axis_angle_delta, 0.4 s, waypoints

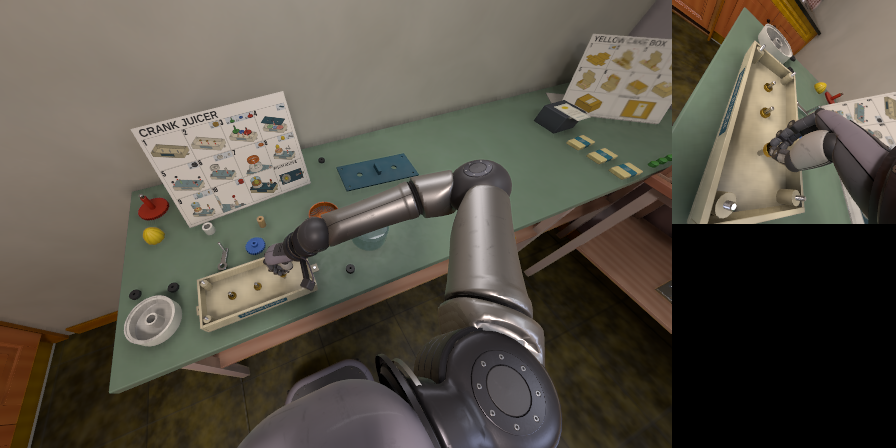R 408 4 58, 1 0 -100, 50 86 0, 0, tips 13 34 103, 19 44 105, 5 46 104, -8 34 54. Base. Head -22 55. Camera 118 -29 634, 53 -21 -82, -37 -93 0

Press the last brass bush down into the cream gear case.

position: 0.0 0.0 0.0; gripper: 0.3; thumb: -0.1 -0.3 0.2; index: 0.1 0.3 0.1; middle: 0.0 0.1 0.2; ring: 0.0 0.0 0.1
head: 0.1 -0.1
